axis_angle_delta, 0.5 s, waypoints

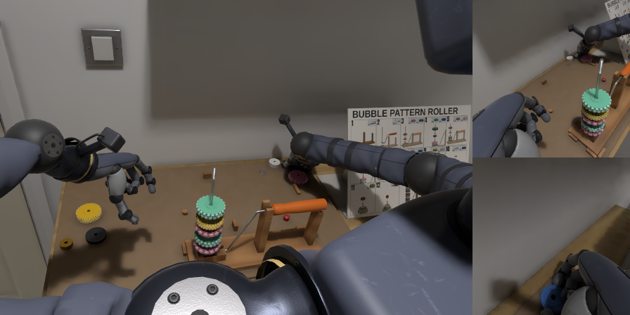R 741 -282 6, 43 14 -89, 32 -95 0, 20, tips 17 22 106, 17 70 107, 6 44 74, -10 40 66, -21 39 60. L 442 222 211, -23 -39 -89, -87 50 1, 44, tips 15 -6 121, 15 -87 122, 6 -43 74, -10 -40 66, -21 -39 59. Base. Camera -45 266 670, 74 -33 -58, -33 -94 11

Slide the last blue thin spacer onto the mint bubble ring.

right position: -0.1 0.0 1.8; rotation: -0.97 -0.22 -0.09 0.1; gripper: 0.4; thumb: 0.0 0.9 -0.2; index: 0.1 -0.9 -0.3; middle: 0.0 0.0 -0.5; ring: -0.1 0.0 -0.5; little: 0.0 0.0 -0.3
left position: 0.0 0.0 0.0; gripper: 4.5; thumb: 0.0 0.0 0.0; index: 0.0 0.1 0.0; middle: 0.0 0.0 0.0; ring: 0.0 0.0 0.0; little: 0.0 0.0 0.0
base: 0.0 0.0 0.0
